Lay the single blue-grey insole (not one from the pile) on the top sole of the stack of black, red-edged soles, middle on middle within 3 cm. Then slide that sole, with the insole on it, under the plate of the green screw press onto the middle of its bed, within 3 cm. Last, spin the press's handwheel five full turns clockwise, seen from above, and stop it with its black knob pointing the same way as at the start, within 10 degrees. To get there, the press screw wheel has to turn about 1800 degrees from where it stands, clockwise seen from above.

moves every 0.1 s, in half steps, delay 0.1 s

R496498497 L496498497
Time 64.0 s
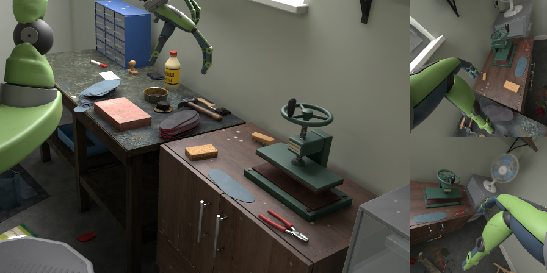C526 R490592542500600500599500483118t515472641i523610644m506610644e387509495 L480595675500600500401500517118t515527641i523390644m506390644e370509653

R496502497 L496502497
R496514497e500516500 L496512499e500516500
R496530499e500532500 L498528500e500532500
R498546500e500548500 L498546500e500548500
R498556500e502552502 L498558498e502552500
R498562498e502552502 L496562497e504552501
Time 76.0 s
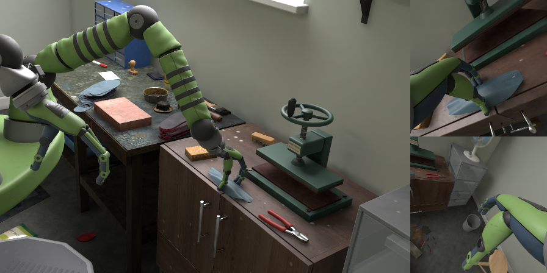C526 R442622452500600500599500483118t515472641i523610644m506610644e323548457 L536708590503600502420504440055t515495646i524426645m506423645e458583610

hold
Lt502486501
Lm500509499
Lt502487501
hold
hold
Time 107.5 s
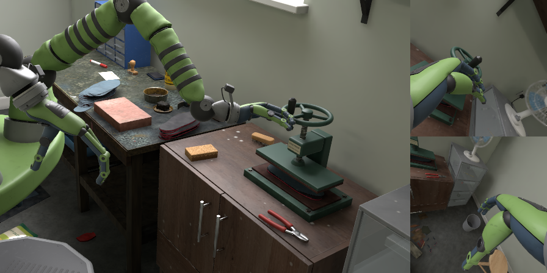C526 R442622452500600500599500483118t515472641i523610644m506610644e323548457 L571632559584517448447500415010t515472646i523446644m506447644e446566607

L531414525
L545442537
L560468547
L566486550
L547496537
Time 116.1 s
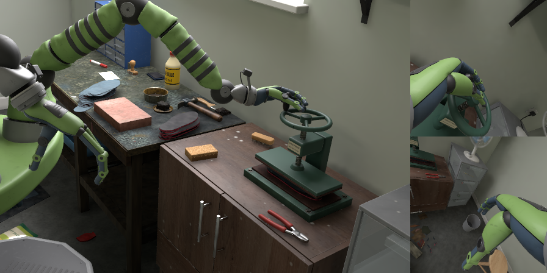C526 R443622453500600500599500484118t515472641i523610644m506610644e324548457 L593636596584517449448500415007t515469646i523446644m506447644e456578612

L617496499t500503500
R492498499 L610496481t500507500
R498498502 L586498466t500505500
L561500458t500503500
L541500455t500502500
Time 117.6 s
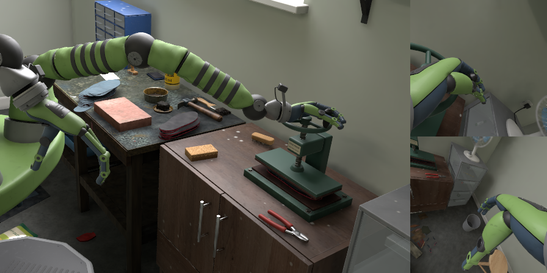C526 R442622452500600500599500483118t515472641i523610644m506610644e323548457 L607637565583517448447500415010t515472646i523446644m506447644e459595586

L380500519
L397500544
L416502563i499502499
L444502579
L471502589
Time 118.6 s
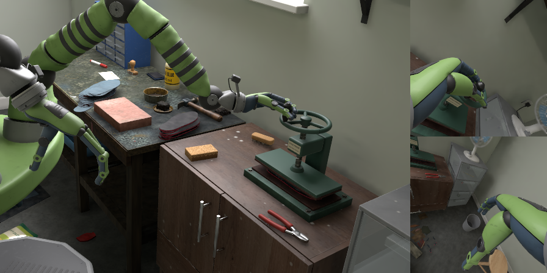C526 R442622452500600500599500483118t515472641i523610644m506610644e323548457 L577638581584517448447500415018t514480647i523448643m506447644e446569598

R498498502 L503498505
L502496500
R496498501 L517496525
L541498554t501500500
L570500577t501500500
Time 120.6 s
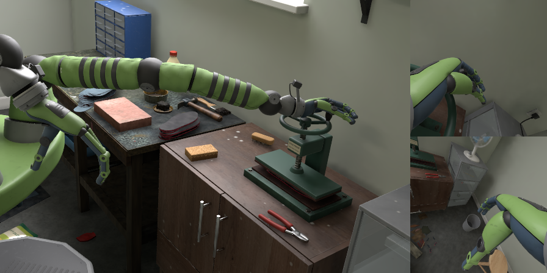C526 R442622452500600500599500483118t515472641i523610644m506610644e323548457 L621639577583518447446500416011t514472646i524446644m506447644e466616589

L436500442
L424500451
L406498462
L391500472
L380500491i500501500
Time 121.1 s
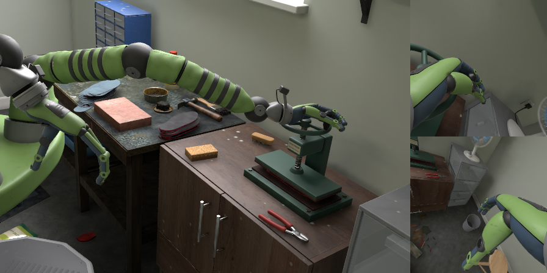C526 R442622452500600500599500483118t515472641i523610644m506610644e323548457 L606639565584517448447500415010t515471646i523446644m506447644e456595577

L378500509
L390500535i500502500
L405502555
L431502573
L456502585
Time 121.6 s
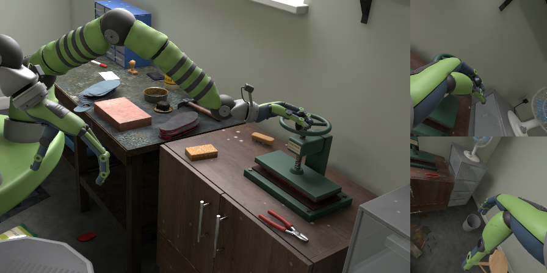C526 R442622452500600500599500483118t515472641i523610644m506610644e323548457 L582639570584517448447500415011t515472646i523446644m506447644e445575580

L489500593i499502499
L522502600t501496500
L558502603t501491500i500499500
L594504608t501482500
L628504605t502470500
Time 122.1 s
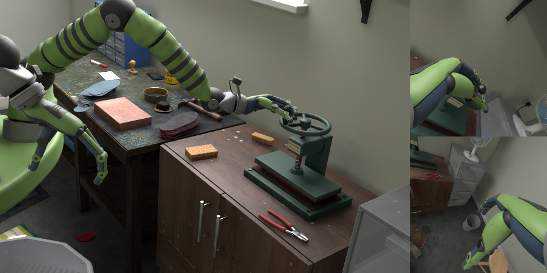C526 R441622451500600500599500483118t515472641i523610644m506610644e323548457 L578639582583517447446500416032t514494646i522448643m506447644e446573588

L641506571t503476498
R496498499 L628500526t500496499
R491498495 L619494503t500503500
L606496483t499507501
R494498499 L590498464t500506501
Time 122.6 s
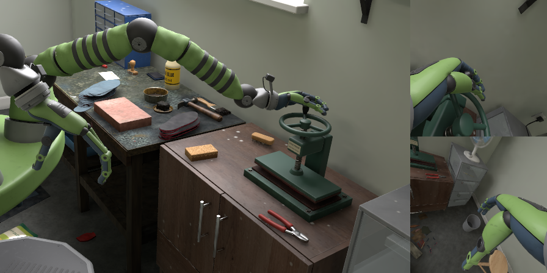C526 R442622452500600500599500483118t515472641i523610644m506610644e323548457 L609640596584517448447500415007t515468646i523446644m506447644e463597597

L571500456t500502500
R499498504 L548500460
L533502466t502492499
R503500505 L528502472t503489500
R502500502 L524506471t503489499
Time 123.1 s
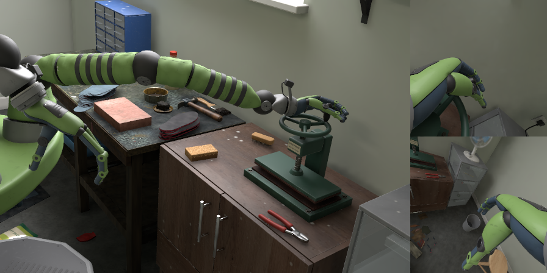C526 R442622452500600500599500483118t515472641i523610644m506610644e323548457 L619640588585516451450501413017t513479646i523446644m506447644e466613589

R498498502 L516504474t501493499
L505498462
L486496439t500502500
R498498502 L468498415t499505500
R496498499 L453496418
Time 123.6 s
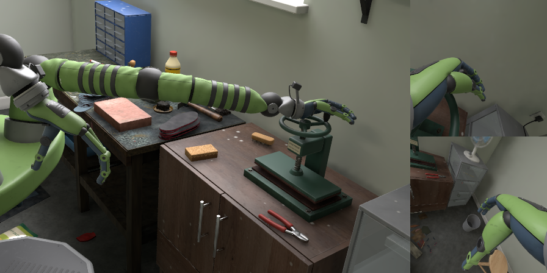C526 R442622452500600500599500483118t515472641i523610644m506610644e323548457 L622641581584518448447500415004t516466646i523446644m506447644e467625588

R498498502 L446502440t499504500
R498498502 L443502458i500501500
L441502463
L422502467i500502500
L397498473
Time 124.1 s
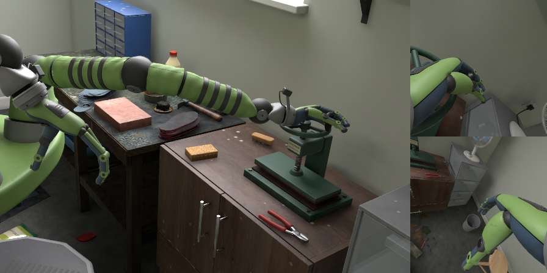C526 R442622452500600500599500483118t515472641i523610644m506610644e323548457 L611641566583517448447500415009t515470646i523446644m506447644e457607572

L381498487
L378500505
L397502528i500502499
L418502539
L443500542
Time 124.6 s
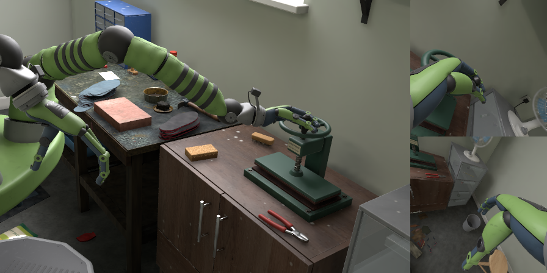C526 R442622452500600500599500483118t515472641i523610644m506610644e323548457 L588641565584517448447500415009t515470646i523447644m506447644e446587567

L460500537
R498498502 L475500531
L484500524
L491498517i499501499
hold
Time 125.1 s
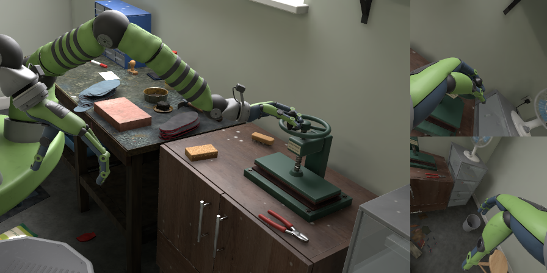C526 R442622452500600500599500483118t515472641i523610644m506610644e323548457 L579642572583517448447500415010t515471646i524447644m506447644e443579571

L499498506
hold
Li500500501
L499494504t500503500i500496501m500497500
L499476506t500510501i500490501m500491500
L499454506t500518500i500484500m500486500
L499436504t500522499i500483500m500484500
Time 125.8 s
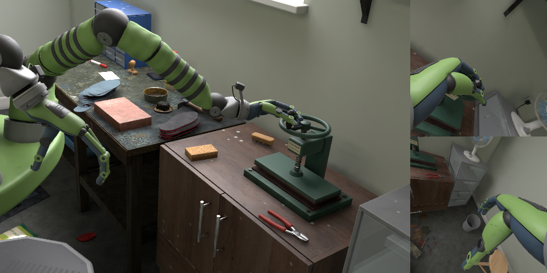C526 R442622452500600500599500483118t515472641i523610644m506610644e323548457 L579638573584517448447500415028t515481647i523438644m506438644e442577572

L498432502t500512499m500488500
L489436506t500504499
L476440513t500498500
L455450530
L435458541
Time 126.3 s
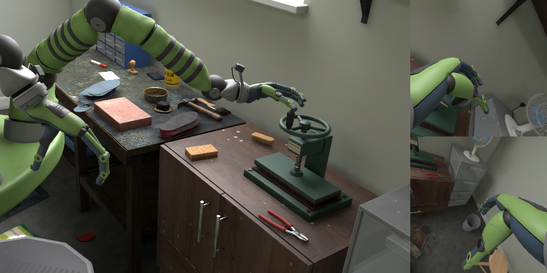C526 R442622452500600500599500483118t515472641i523610644m506610644e323548457 L576625575584517448447500415051t515492646i523426644m506426644e435568575

L417468555
L407474559
L400476564
L404478561e445432571
L433484543
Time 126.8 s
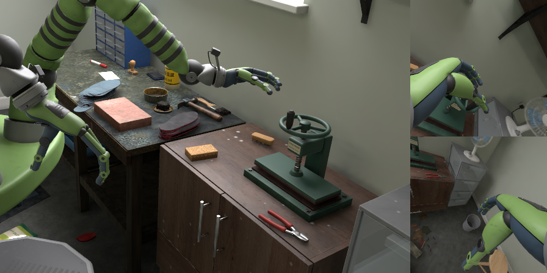C526 R442622452500600500599500483118t515472641i523610644m506610644e323548457 L558619587584517448447500415051t515492646i523426644m506426644e425555584

L467492521
hold
hold
hold
hold
hold
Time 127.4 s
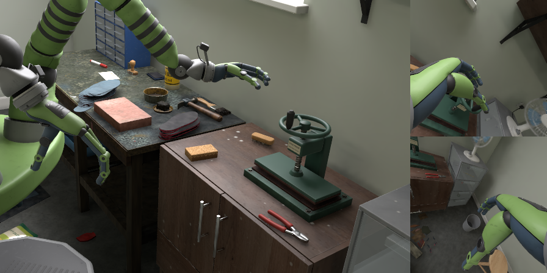C526 R442622452500600500599500483118t515472641i523610644m506610644e323548457 L552618590584517448447500415051t515492646i523426644m506426644e420549591

L500498502
L499498504
hold
hold
hold
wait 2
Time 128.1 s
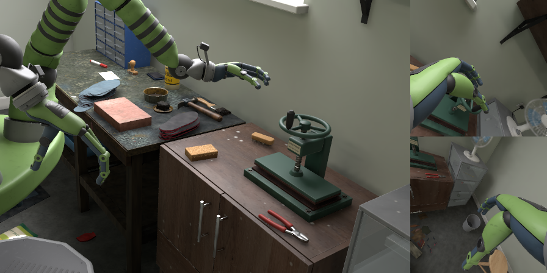C526 R442622452500600500599500483118t515472641i523610644m506610644e323548457 L552618591584517448447500415051t515492646i523426644m506426644e421549591

hold
hold
hold
hold
hold
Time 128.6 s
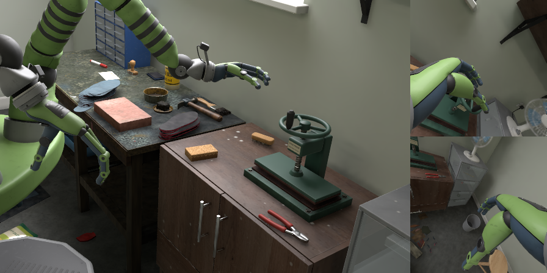C526 R442622452500600500599500483118t515472641i523610644m506610644e323548457 L552618591584517448447500415051t515492646i523426644m506426644e421549591

done
